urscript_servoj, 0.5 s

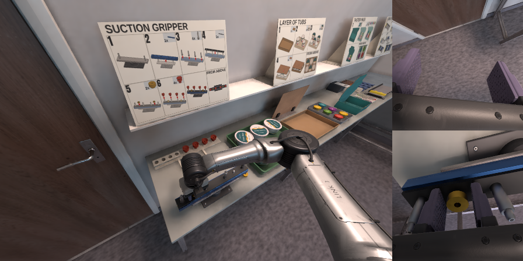R joints 86 36 -96 116 -97 84 77, 447 -118 99, 0 0 -100, 4 -100 0, 37. L joints 66 122 -39 136 -72 64 0, 293 457 370, 62 -4 -79, -34 -91 -22, 94. Torso joints 327. Base. Head -24 42. Camera 237 -34 633, 68 -30 -67, -41 -91 0
servoj([1.4983, 0.6354, -1.6681, 2.0185, -1.6843, 1.4673, 1.3502]) # right
rq_move(154) # right
servoj([1.1462, 2.1320, -0.6820, 2.3792, -1.2571, 1.1200, 0.0008]) # left
rq_move(0) # left
set_torso([0.327])
set_base([0.000, 0.000, 0.0000])
set_head([-0.4180, 0.7290])

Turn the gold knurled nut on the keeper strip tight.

servoj([1.5129, 0.6316, -1.6995, 2.0212, -1.6890, 1.4405, 0.1543]) # right
servoj([1.1504, 2.1357, -0.7036, 2.3886, -1.2694, 1.1058, 0.0017]) # left
set_torso([0.332])
set_head([-0.4165, 0.7297])
